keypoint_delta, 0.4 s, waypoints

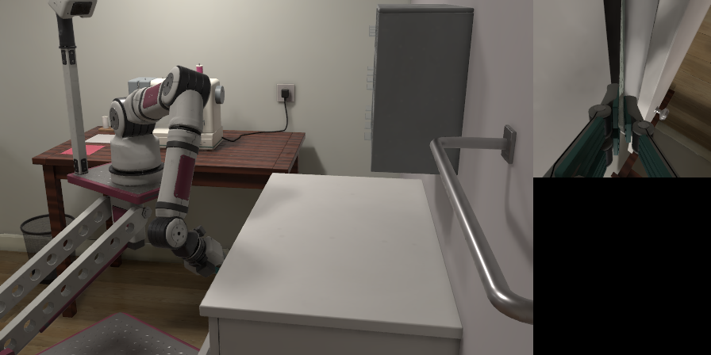R -88 675 1292, 56 68 47, -81 57 14, 2. Camera 1375, 0 31 95, 100 1 0

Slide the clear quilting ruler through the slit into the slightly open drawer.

R507511499498502500505497499
